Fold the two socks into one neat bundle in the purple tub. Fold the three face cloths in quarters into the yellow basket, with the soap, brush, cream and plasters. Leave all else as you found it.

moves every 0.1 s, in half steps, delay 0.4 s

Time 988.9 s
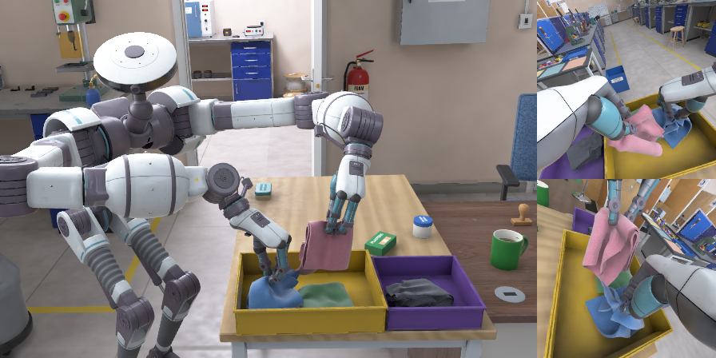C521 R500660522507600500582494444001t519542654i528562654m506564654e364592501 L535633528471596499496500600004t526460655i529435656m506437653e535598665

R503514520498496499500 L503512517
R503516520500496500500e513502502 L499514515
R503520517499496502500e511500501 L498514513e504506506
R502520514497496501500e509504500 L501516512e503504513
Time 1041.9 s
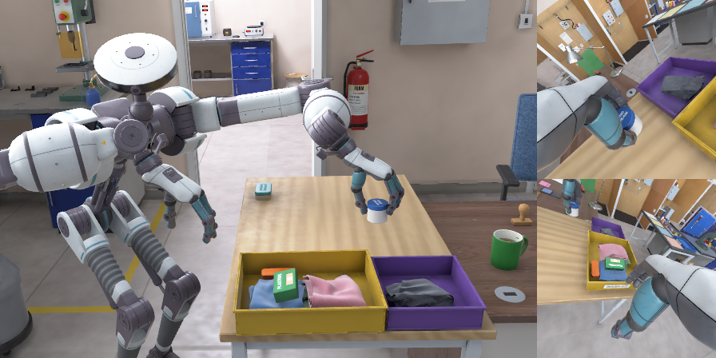C521 R450635536505599509585500448100t521498653i530618655m506619655e315593506 L565644569512599496405512530046t521476653i530408655m505410654e539596697

L439504449500496500500e491494435
L440504449500494500500e489494434
L442506450500494500500e488498436
L444508451502494501500e485500432
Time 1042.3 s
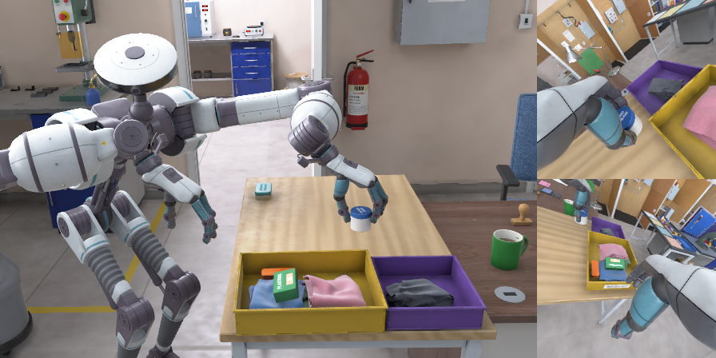C521 R450635536505599509585500448100t521498653i530618655m506619655e315593506 L552645559512599497404512527046t521476653i530408655m505410654e538595684

L450510457500496500500e485498441
L457520465500496500500
L467526472
L475526478500498500500
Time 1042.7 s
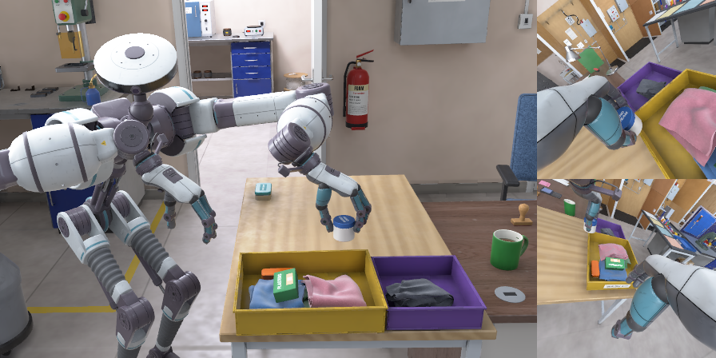C521 R450635536505599509585500448100t521498653i530618655m506619655e315593506 L540646549512599497403512522046t521476653i530408655m505410654e536594671

L486520488t500485498i500509499m501502500
L494510495
hold
L500498500
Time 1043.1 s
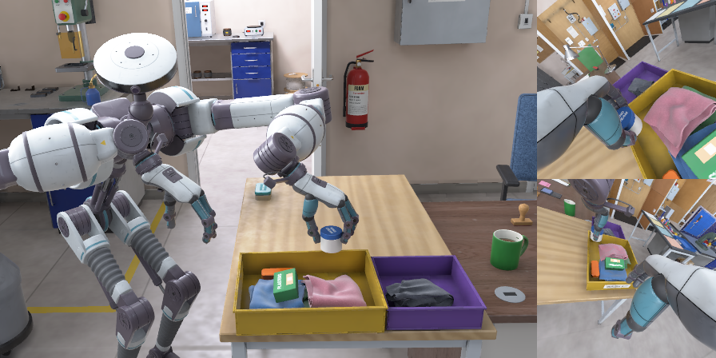C521 R450635536505599509585500448100t521498653i530618655m506619655e315593506 L534651543512599498403512521046t521476653i530408655m505410654e534596662

Lt502487497
L500500500500498500500
L498504499
L497508501
L497510501
